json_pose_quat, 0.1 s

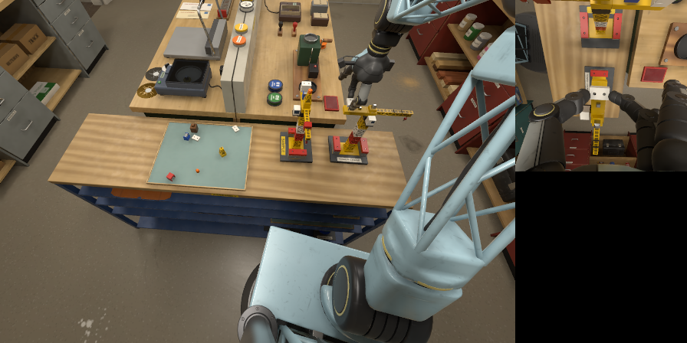R 691 62 1135, 0 2 -100, 98 20 1, 31, tips 0 -31 176, 30 111 168, 0 23 178, -30 106 171. Base. Camera 3 222 1698, 47 13 -87, 28 -96 0
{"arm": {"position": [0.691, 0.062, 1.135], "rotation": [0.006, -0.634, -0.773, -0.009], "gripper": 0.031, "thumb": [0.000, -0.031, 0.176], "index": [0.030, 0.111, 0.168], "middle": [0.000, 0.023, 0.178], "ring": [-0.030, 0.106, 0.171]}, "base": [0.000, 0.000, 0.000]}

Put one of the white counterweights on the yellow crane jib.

{"arm": {"position": [0.690, 0.061, 1.117], "rotation": [0.010, -0.630, -0.776, -0.011], "gripper": 0.016, "thumb": [0.000, -0.027, 0.175], "middle": [0.000, 0.016, 0.176], "ring": [-0.030, 0.109, 0.169]}}
